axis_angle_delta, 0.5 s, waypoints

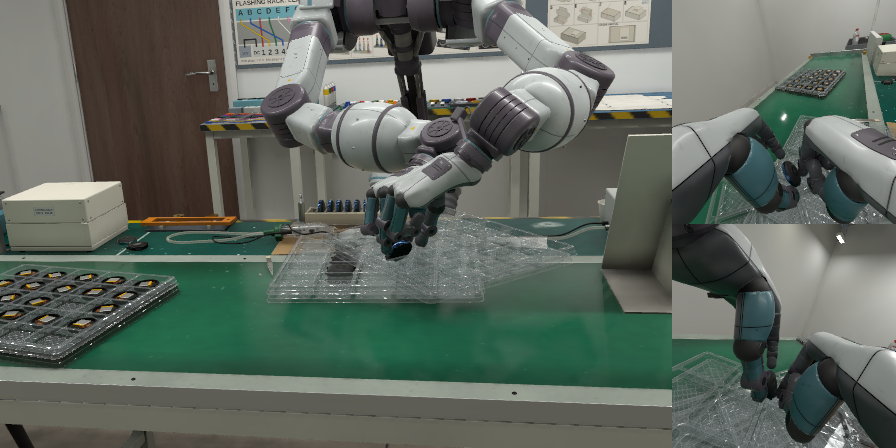R 862 192 63, 45 -2 -89, 69 -63 36, 0, tips 30 55 100, 26 60 154, 8 54 93. L 887 225 92, -20 -32 -93, -78 62 -4, 31, tips 21 -22 154, 22 -93 155, 8 -54 93. Base. Camera 1962 519 441, -90 -35 -27, -34 94 -6

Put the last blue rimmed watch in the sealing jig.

right position: 0.1 0.0 0.0; thumb: 0.0 0.0 0.0; index: 0.0 0.0 0.0; middle: 0.0 0.0 0.0
left position: -0.4 -0.5 -1.0; rotation: -0.79 0.60 -0.07 0.2; gripper: 3.0; thumb: 0.0 0.0 0.0; index: 0.0 0.1 0.0; middle: 0.1 -0.1 0.0
base: 0.0 0.0 0.0
